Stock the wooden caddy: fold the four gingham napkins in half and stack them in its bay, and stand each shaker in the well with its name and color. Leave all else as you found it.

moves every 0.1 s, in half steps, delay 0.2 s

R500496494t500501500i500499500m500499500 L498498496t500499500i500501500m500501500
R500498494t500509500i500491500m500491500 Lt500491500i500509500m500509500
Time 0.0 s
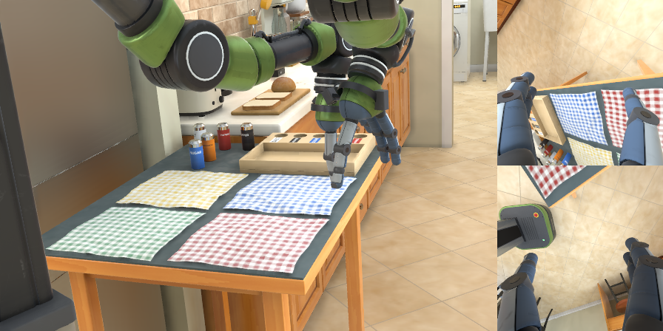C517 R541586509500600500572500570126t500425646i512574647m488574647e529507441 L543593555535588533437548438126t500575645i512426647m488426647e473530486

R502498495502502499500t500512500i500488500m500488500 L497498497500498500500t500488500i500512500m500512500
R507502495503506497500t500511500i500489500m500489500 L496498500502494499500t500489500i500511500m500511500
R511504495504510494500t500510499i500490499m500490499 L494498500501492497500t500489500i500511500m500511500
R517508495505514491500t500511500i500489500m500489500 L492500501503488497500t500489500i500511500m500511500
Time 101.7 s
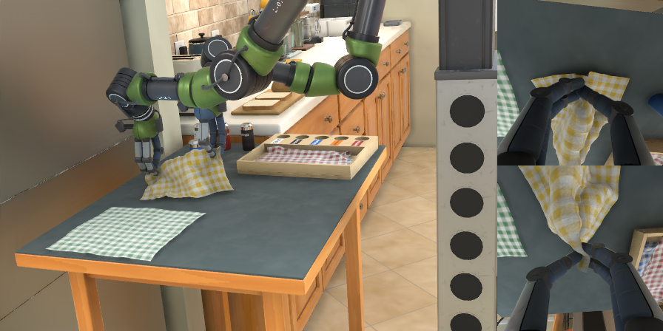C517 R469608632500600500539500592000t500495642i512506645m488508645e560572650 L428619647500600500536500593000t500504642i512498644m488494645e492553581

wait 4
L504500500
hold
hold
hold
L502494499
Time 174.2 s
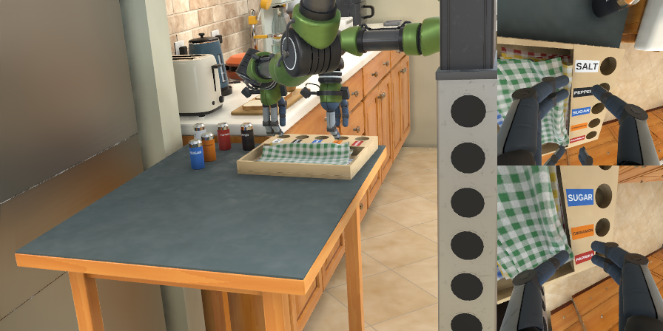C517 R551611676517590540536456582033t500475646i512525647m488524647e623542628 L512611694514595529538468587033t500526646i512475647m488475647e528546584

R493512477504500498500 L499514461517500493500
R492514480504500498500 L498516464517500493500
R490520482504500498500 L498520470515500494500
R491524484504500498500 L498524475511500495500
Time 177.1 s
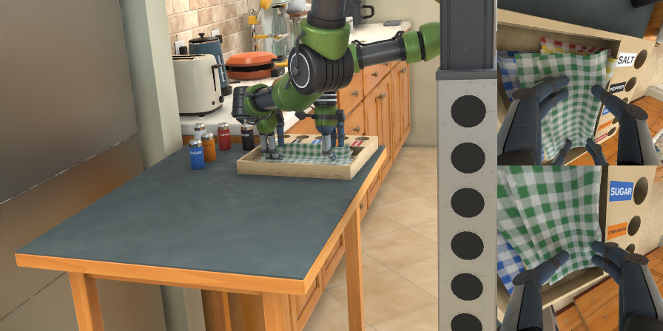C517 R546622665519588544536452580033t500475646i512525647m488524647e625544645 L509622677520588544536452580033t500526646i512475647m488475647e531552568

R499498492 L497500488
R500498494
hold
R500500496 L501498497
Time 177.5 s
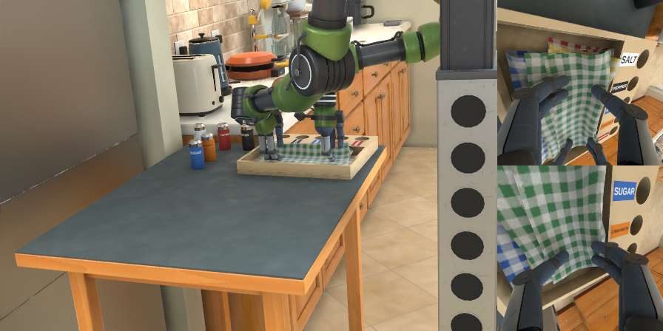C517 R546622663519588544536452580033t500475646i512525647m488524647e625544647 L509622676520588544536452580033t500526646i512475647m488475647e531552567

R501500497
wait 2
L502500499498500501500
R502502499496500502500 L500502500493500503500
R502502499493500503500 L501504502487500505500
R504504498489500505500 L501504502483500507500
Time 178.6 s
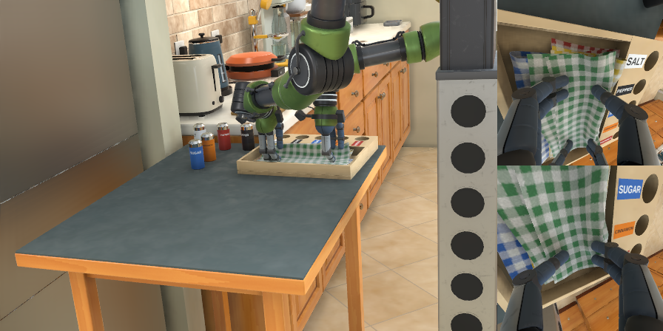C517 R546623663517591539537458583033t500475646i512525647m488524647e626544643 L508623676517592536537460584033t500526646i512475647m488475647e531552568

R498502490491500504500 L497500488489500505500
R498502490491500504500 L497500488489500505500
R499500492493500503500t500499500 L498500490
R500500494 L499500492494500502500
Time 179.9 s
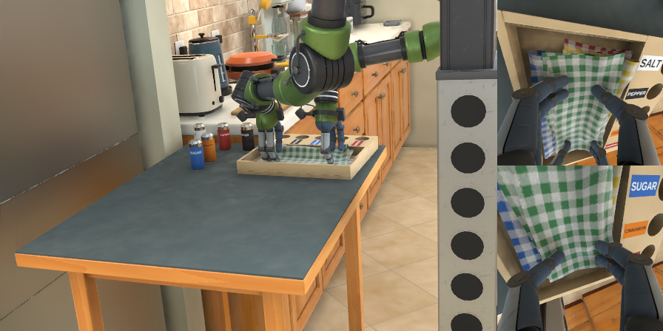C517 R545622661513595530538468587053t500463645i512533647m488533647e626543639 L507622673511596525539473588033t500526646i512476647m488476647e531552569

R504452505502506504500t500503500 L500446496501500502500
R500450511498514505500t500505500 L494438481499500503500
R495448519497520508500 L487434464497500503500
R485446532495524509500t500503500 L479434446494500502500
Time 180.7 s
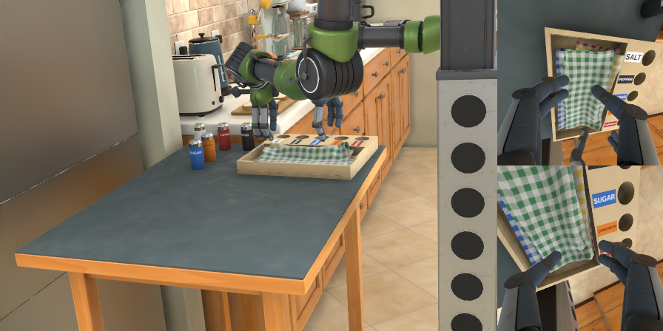C517 R542606668510596525555474580054t500464645i512535647m488535647e622543629 L503604662509597523540475588033t500526646i512476647m488476647e535554559

R447470565495520509500 L479470429488500503500
R446476562492520508500 L480474426488500503500
R441478561492520508500 L482476425489500505500
R436480559492518506500 L485478422489500505500
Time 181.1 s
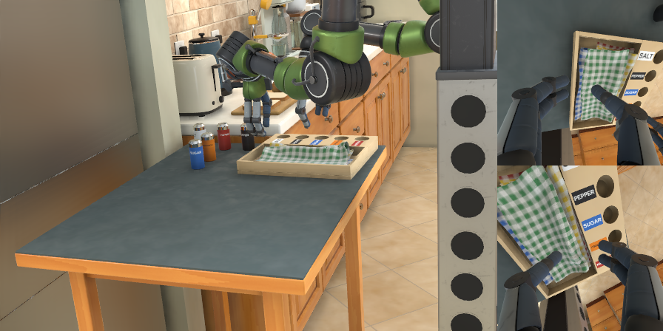C517 R534601678508597521563478574054t500464645i512535647m488535647e613547629 L500599652507598519540480589033t500526646i512476647m488476647e537554555

R431482559493518505500 L486478419491500504500
R428484561493516505500 L487480417491500504500
R422486563494516507500 L486484415493500503500
R420486562494516507500 L488486414493500503500
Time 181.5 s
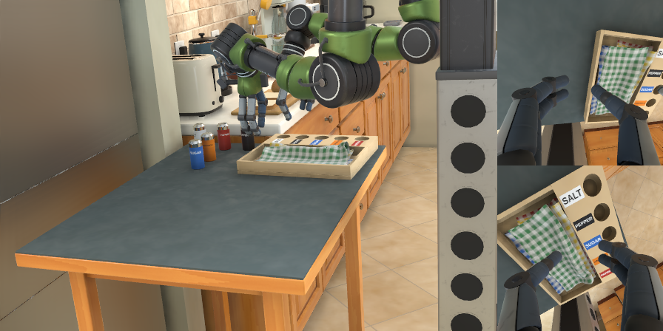C517 R521598689507599515573485567054t500464645i512535647m488535647e596553638 L496595637505599513541487590033t500526646i512476647m488476647e541555548

R418488563494516507500 L491488415
R415490561492516506500 L492490419496500500500
R413492560492516506500 L493494427496500500500
R411494561492516506500 L493496438
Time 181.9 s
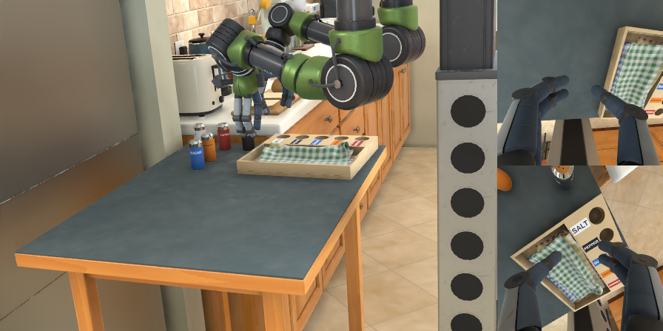C517 R507596700505599510579490560054t500464645i512535647m488535647e583555649 L494593623503599510541490591033t500526646i512476647m488476647e546555543

R409496562494514507500 L494498450
R406498561496510506500 L497498462
R402502561497508503500 L498500475
R398504562497506503500
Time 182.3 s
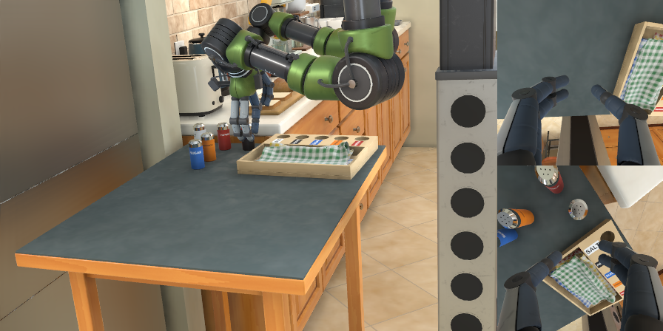C517 R492596710503600506584495554054t500464645i512535647m488535647e569553661 L493592614504600508541491591033t500526646i512476647m488476647e550554540

R396506563497506503500 L501500493
R399506560495506504500
R404508555495506504500
R414510549495506504500
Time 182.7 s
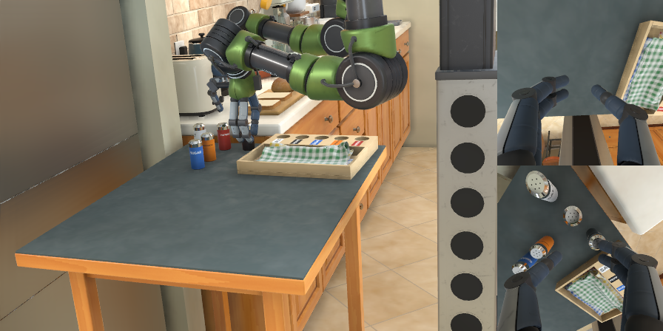C517 R474597721502600503586497551054t500464645i512535647m488535647e554548673 L492592612504600508541491591033t500526646i512476647m488476647e551554540

R424512541495504504500
R436520533
R446528527
R456532520
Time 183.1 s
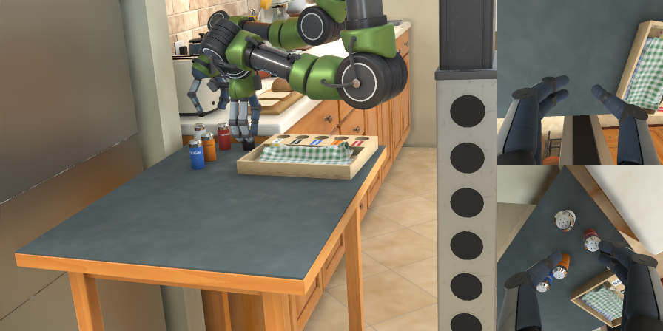C517 R462599728501600500587500549054t500464645i512535647m488535647e545542680 L492592612504600508541491591033t500526646i512476647m488476647e551554540

R468530516
R478522509
R487514505
R494506502
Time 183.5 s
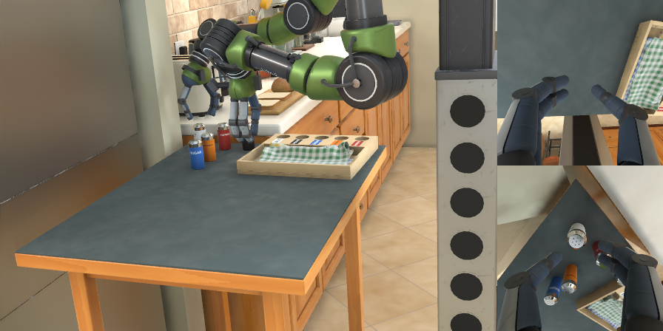C517 R454605732500600499587500549054t500464645i512535647m488535647e536534687 L492592612504600508541491591033t500526646i512476647m488476647e551554540

hold
hold
hold
R501502497 Lt500504500i500496500m500496500
R501508497 Lt500512500i500488500m500488500
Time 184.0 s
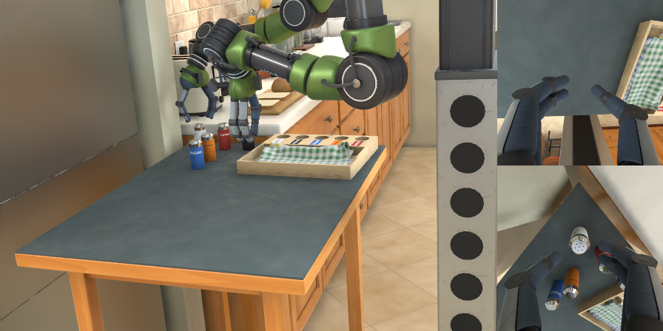C517 R453606733500600500587500549054t500464645i512535647m488535647e534533688 L493592612504600508541491591033t500526646i512476647m488476647e551554540

R501518497 Lt500520500i500480500m500480500
R501526497 Lt500525500i500474500m500474500
R500530500 Lt500520500
R500532500
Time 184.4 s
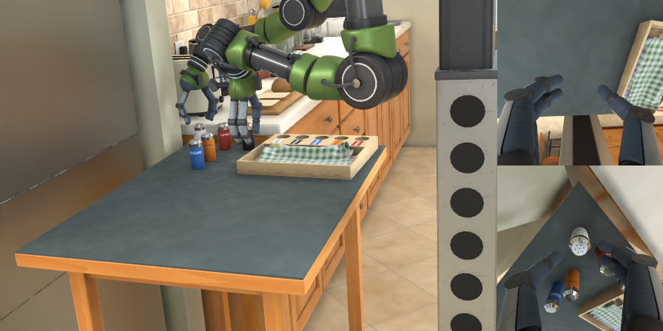C517 R453608732500600500587500549054t500464645i512535647m488535647e534532688 L493592612504600508541491591059t500539646i512463647m488463647e551554540

R500532500
R501532497
R501524497
R501516497 Lm500499500
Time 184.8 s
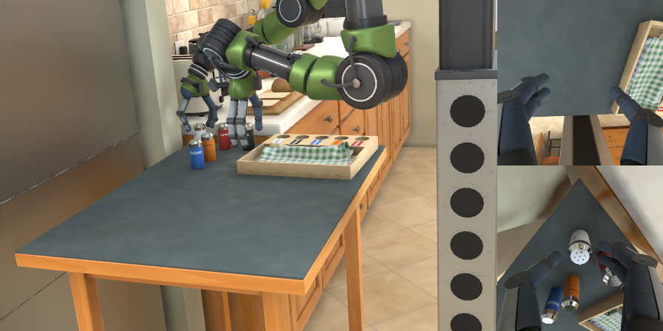C517 R452614733500600500587500549054t500464645i512535647m488535647e532530690 L493592612504600508541491591091t500555646i512447647m488447647e551554540

R503508497
hold
hold
R502498499
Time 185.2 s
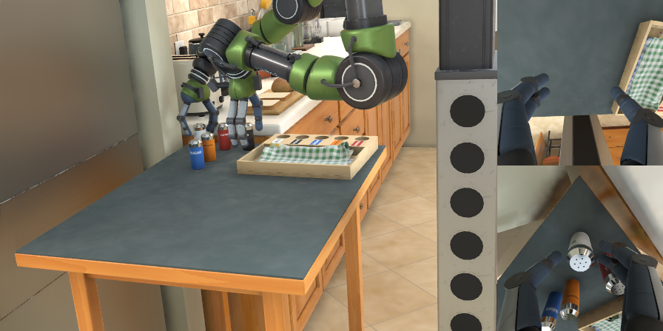C517 R452617733500600500587500549054t500464645i512535647m488535647e530528691 L493592612504600508541491591092t500555646i512447647m488446647e551554540

hold
hold
hold
Rt500505500i500495500m500495500
hold
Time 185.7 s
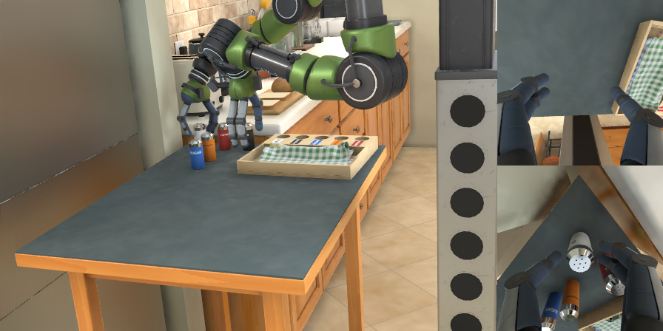C517 R452617733500600500587500549054t500464645i512535647m488535647e530528691 L493592612504600508541491591092t500555646i512447647m488446647e551554540

Rt500505500i500495500m500495500
Rt500505500i500495500m500495500
Rt500505500i500495500m500495500
Rt500505500i500495500m500495500
Rt500505500i500495500m500495500
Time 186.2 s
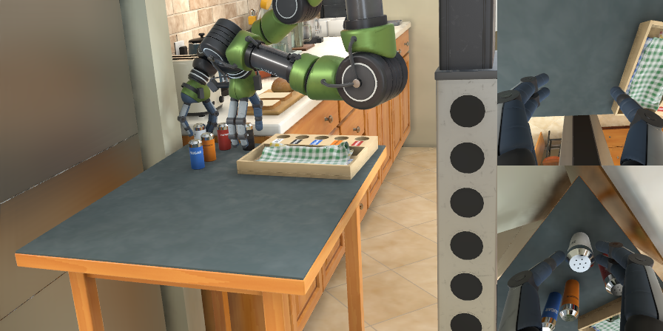C517 R452617733500600500587500549044t500469646i512530647m488530647e530528691 L493592612504600508541491591092t500555646i512447647m488446647e551554540

Rt500505500i500495500m500495500
Rt500505500i500495500m500495500
Rt500500499i500499500m500495500
Rt500505499i500496499m500497499
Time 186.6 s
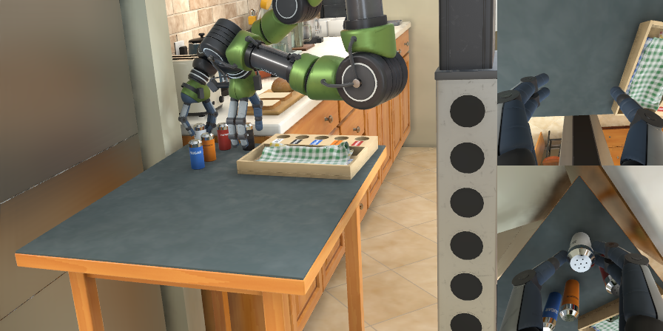C517 R452617733500600500587500549032t500475646i512524647m488524647e530528691 L493592612504600508541491591092t500555646i512447647m488446647e551554540

Rt500510497i500492498m500494498
Rt500513496i500491497m500493497
Rt500510497i500493498m500494498
Rt500510497i500492498m500493498
hold
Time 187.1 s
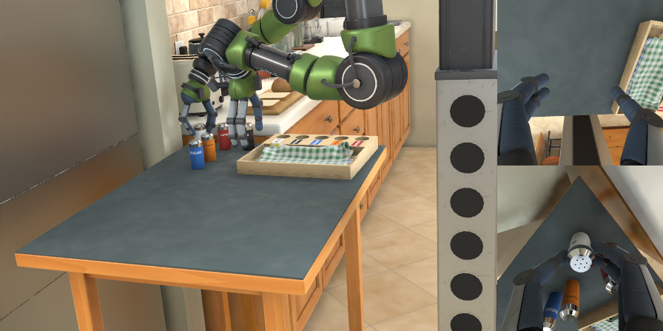C517 R452617733500600500587500549030t500476645i512524647m488523646e530528691 L493592612504600508541491591092t500555646i512447647m488446647e551554540

Ri500491497m500492498
hold
Rt500510497
hold
Rt500511497i500490498
Rm500491498
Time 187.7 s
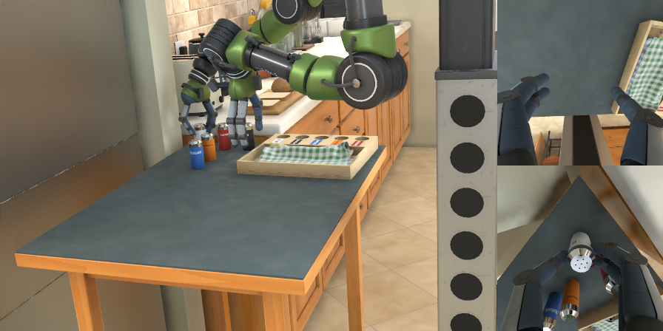C517 R452617733500600500587500549030t500476645i512524647m488523646e530528691 L493592612504600508541491591092t500555646i512447647m488446647e551554540

hold
Ri500490497
Rt500512497i500489497
R503496497
Rt500512496m500490497
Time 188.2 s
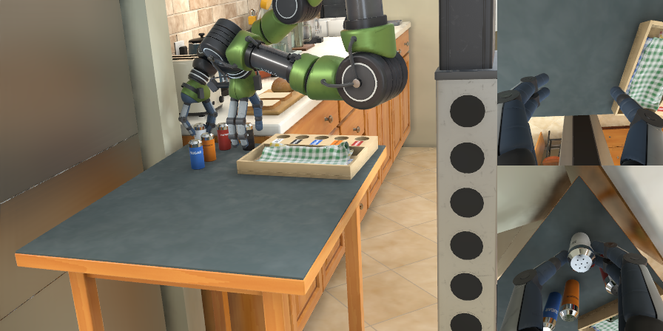C517 R452617733500600500587500549030t500476645i512523647m488523647e530528691 L493592612504600508541491591092t500555646i512447647m488446647e551554540

Rt500513496
hold
Ri500488496
hold
R501496497
R501492497
R501486497
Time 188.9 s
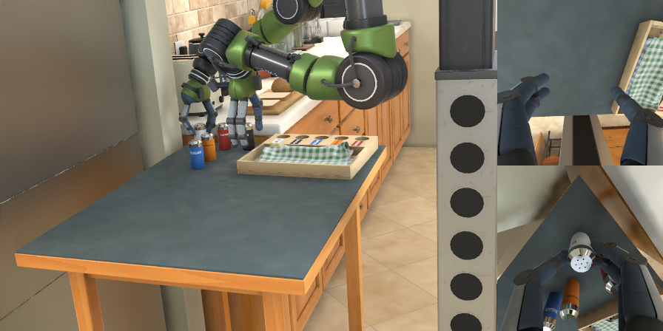C517 R452617733500600500587500549030t500476645i512523647m488523647e530528691 L493592612504600508541491591092t500555646i512447647m488446647e551554540

R502478499
R504468498
R504458498
R503450497
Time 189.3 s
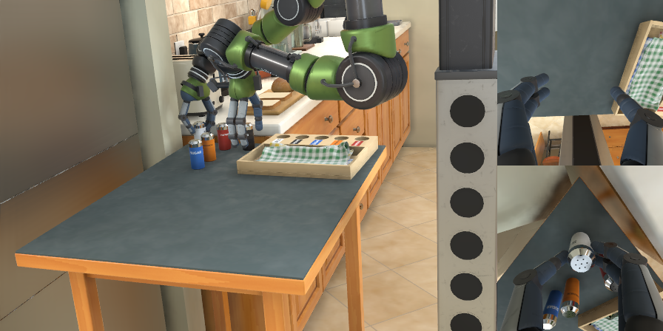C517 R452614733500600500587500549029t500476645i512523647m488523647e532529690 L493592612504600508541491591092t500555646i512447647m488446647e551554540

R503440497
R505436496
R511430495500502500500
R523430493
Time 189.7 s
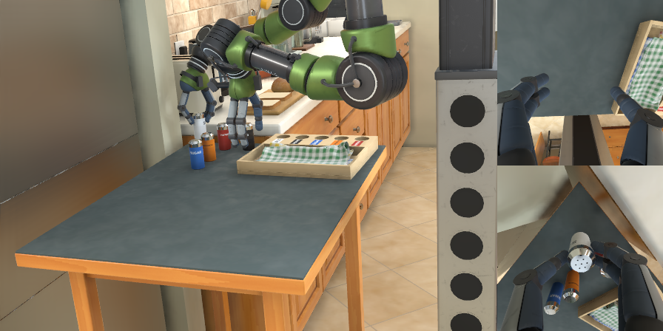C517 R452607733500600500587500549029t500476645i512523647m488523647e534532688 L493592612504600508541491591092t500555646i512447647m488446647e551554540

R540438487499504498500
R555450481500504500500
R567466479500506500500
R572480476
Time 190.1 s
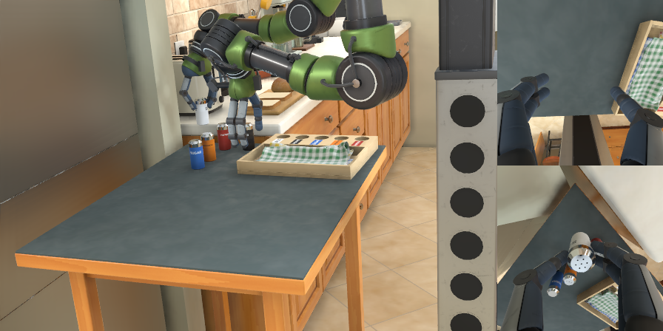C517 R458595731500600500588500547029t500476645i512523647m488523647e540538684 L492592612504600508541491591092t500555646i512447647m488446647e551554540

R577488477499504498500
R579492476499504498500
R581494475
R581496477500504500500
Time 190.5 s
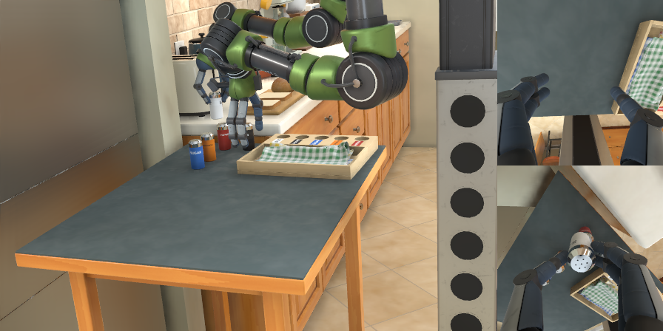C517 R470593727500600500589500545029t500476645i512523647m488523647e550545678 L493592612504600508541491591092t500555646i512447647m488446647e551554540

R581498477
R581500477500504500500
R581502477
R580502478499504498500
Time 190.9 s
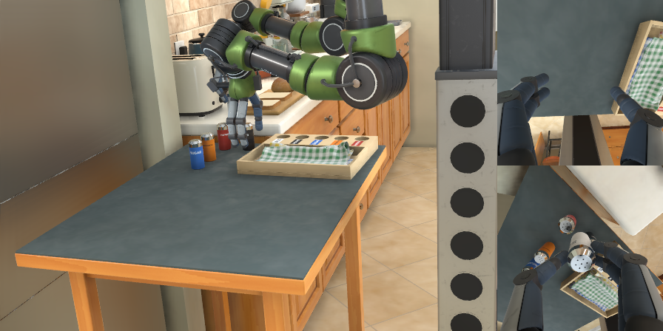C517 R483592724499600500590500543029t500476645i512523647m488523647e560550671 L493592612504600508541491591092t500555646i512447647m488446647e551554540

R580502478
R580504478499504498500
R583510476
R583516476
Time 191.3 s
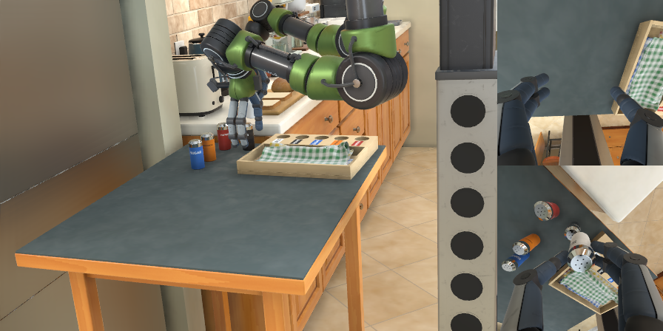C517 R497593720500600500591500541029t500476645i512523647m488523647e569553664 L493592612504600508541491591092t500555646i512447647m488446647e551554540

R580522478
R570526480
R552530485
R537532489
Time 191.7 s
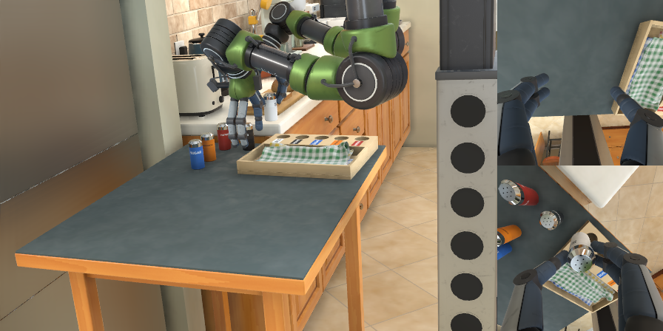C517 R508596717500600500591500541029t500476645i512523647m488523647e576554658 L493592612504600508541491591092t500555646i512447647m488446647e551554540

R523534493
R515532494
R509526496
R505518496
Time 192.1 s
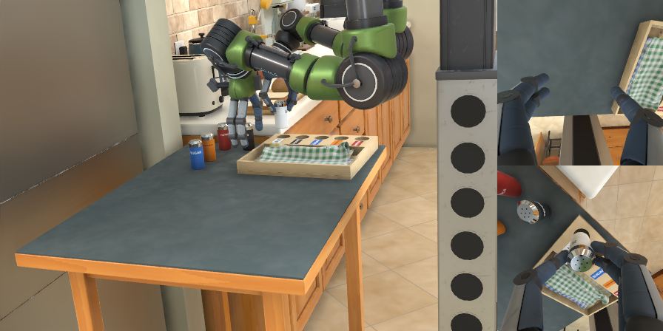C517 R514602715500600499591500540029t500476645i512523647m488523647e580555653 L493592612504600508541491591092t500555646i512447647m488446647e551554540

hold
hold
hold
hold
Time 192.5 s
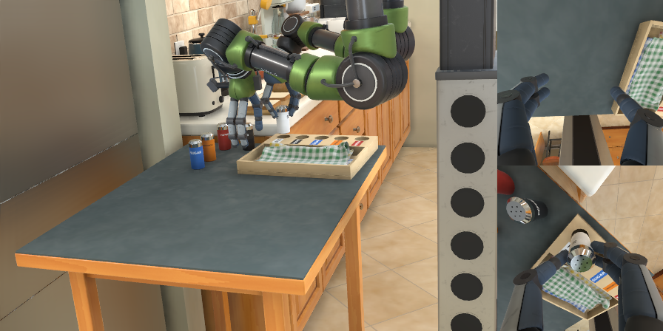C517 R515605715500600500591500541029t500476645i512523647m488523647e580555652 L493592612504600508541491591092t500555646i512447647m488446647e551554540

hold
hold
R500498500
hold
hold
R502498499
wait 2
R502504499
R502508499
R500514500
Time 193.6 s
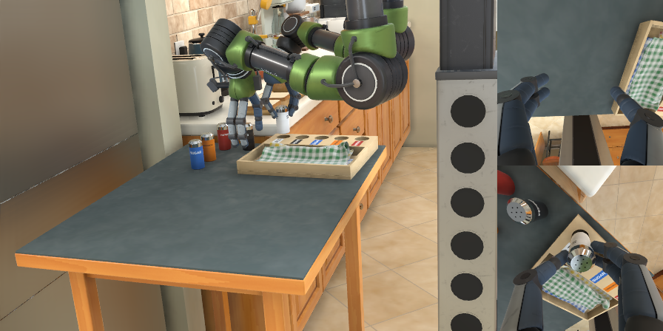C517 R515605715500600500591500541029t500476645i512523647m488523647e580555652 L493592612504600508541491591092t500555646i512447647m488446647e551554540

R500518500
R502522499
R501524497
R503524497
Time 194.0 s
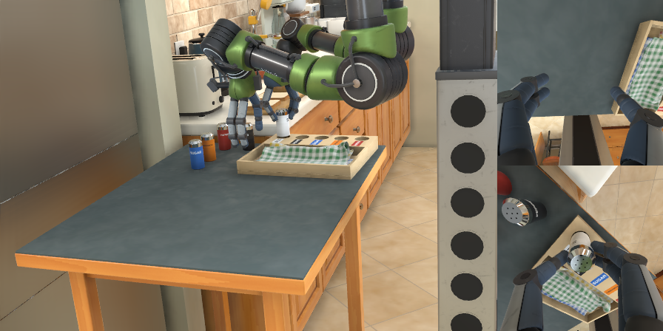C517 R515608715500600500591500541029t500476645i512523647m488523647e580555652 L493592612504600508541491591092t500555646i512447647m488446647e551554540

R501522497
R502520499
R502516499
R502512499
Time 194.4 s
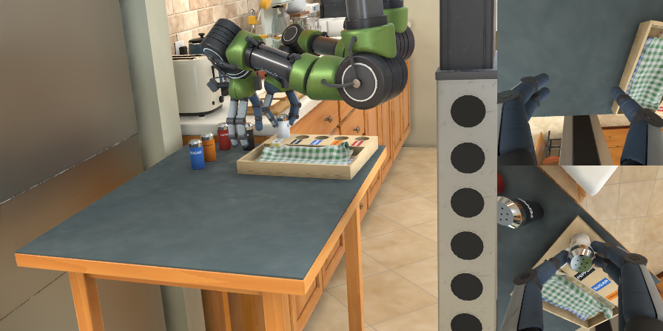C517 R515613715500600499591500541029t500476645i512523647m488523647e580555652 L493592612504600508541491591092t500555646i512447647m488446647e551554540

R502508499
hold
hold
hold
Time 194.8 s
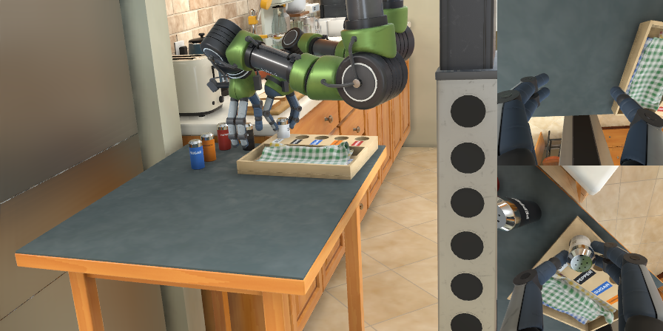C517 R515615715500600500591500540029t500476645i512523647m488523647e580555652 L493592612504600508541491591092t500555646i512447647m488446647e551554540

Rt500509497i500491497m500492497
Rt500503499i500497499m500497499
Rt500499500i500501500m500501500
Rt500498500i500502500m500502500
Rt500497500i500503500m500504500
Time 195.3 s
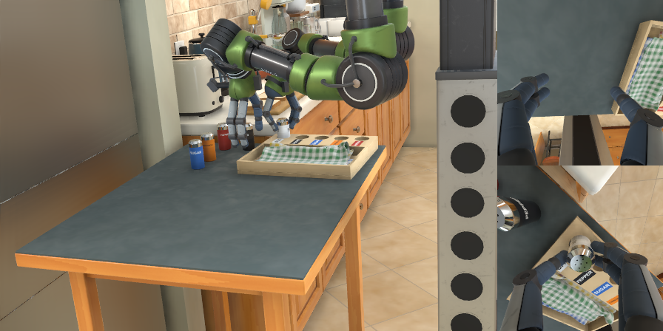C517 R515615715500600500591500541031t500475645i512524647m488523646e580555652 L493592612504600508541491591092t500555646i512447647m488446647e551554540

Rt500496500i500504500m500505500
Rt500490500i500510500m500511500
Rm500509500
hold
Ri500503500
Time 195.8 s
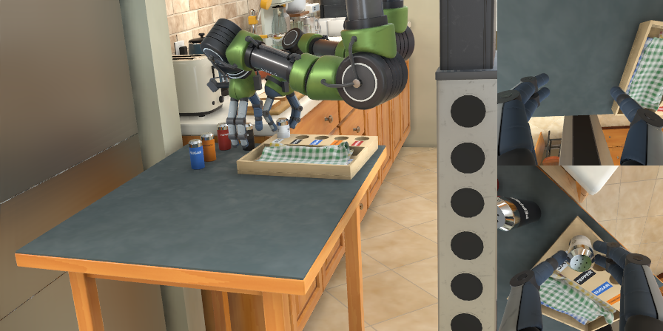C517 R515615715500600500591500541045t500468645i512531647m488531647e580555652 L493592612504600508541491591092t500555646i512447647m488446647e551554540

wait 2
R501494497
R501490497
R501478497
R502468499
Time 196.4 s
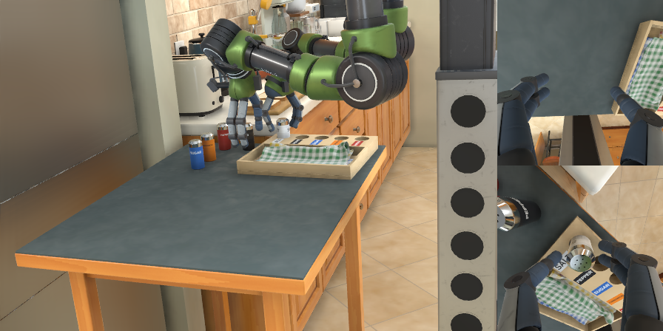C517 R515614715500600500591500541054t500464645i512535647m488535647e580555652 L493592612504600508541491591092t500555646i512447647m488446647e551554540

R500456500
R494450500
R480452504
R464460507
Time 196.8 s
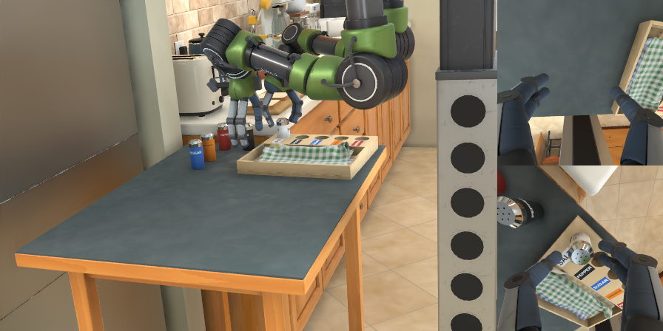C517 R515609715500600500591500541054t500464645i512535647m488535647e580555652 L493592612504600508541491591092t500555646i512447647m488446647e551554540

R450474510
R440488512
R434496513
R432500513501500502500
